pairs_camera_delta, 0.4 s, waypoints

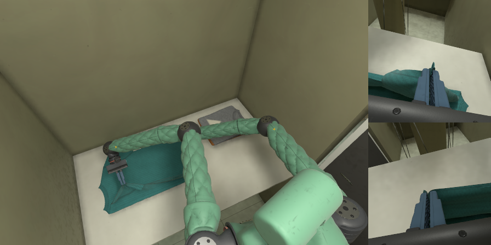R 101 280 1432, 36 93 -8, -91 33 -23, 4. L -352 345 1272, 36 93 -7, -91 33 -24, 4. Base. Camera 1404, -2 -61 -79

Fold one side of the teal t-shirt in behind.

R: position x=+9 y=+9 z=-20 rotation rx=+5.1 ry=-2.0 rz=+1.3 grip=-4 | L: position x=+26 y=+27 z=-60 rotation rx=+4.7 ry=-1.7 rz=+1.7 grip=-4 | base forward=+0 left=+0 turn_left=+0.0
